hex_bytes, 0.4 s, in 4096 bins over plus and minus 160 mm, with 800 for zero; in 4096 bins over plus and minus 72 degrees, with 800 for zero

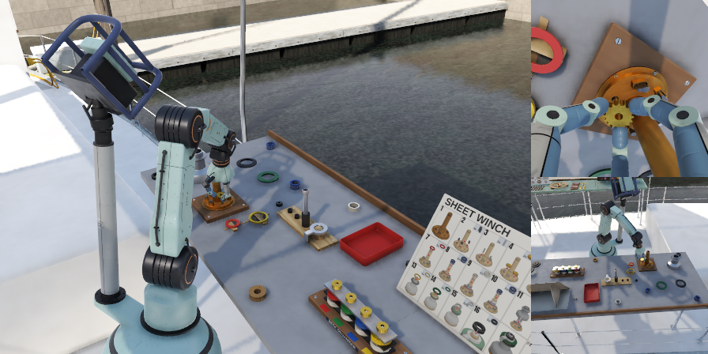R -206 862 1439, -13 97 22, -48 -25 84, 27, tips 0 -22 146, 18 10 146, -19 12 146. Base. Camera 941, -2 49 87, 100 5 0

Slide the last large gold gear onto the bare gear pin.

7CE82284E800800800E9B8008008007FC80C80D7FC7F3800800800800
